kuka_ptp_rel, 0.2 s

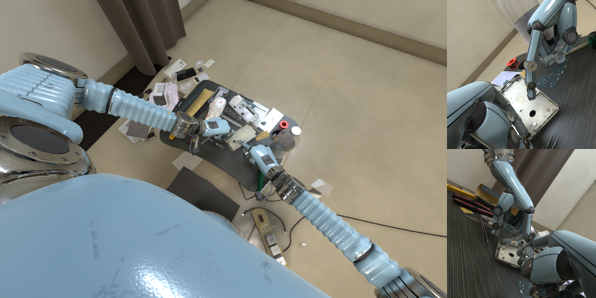R joints 49 46 -64 101 -1 -18 47, 513 43 295, 1 17 -98, 61 78 14, 0, tips 34 119 86, 32 167 127, 6 63 69, -9 58 62, -21 58 56. L joints 48 73 -66 108 -12 -19 75, 532 180 292, -6 3 -100, -80 60 6, 0, tips 17 -75 126, 17 -105 128, 2 -66 79, -10 -63 72, -21 -61 63. Torso joints 14. Camera 277 29 925, 31 19 -93, 52 -86 0

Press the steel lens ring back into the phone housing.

R: PTP_REL {A1 -0.05, A2 0.02, A3 0.04, A4 0.07, A5 -0.04, A6 -0.02, A7 0.00}
L: PTP_REL {A1 0.03, A2 0.70, A3 0.01, A4 1.03, A5 0.32, A6 -0.40, A7 -0.05}
L: GRIP(0.5)
L: SET_index({index_x 1.2, index_y 1.6, index_z -0.8})
